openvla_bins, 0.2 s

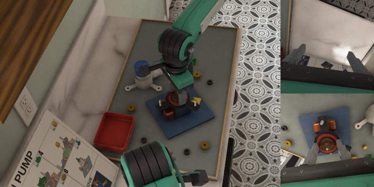R 112 2 1111, 11 62 78, -43 -68 60, 48. L 33 251 783, 10 62 78, -11 79 -61, 110. Base. Camera 980, -10 -61 -78

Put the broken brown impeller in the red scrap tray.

128 129 128 128 129 128 18 128 128 128 128 128 128 255 128 128 128
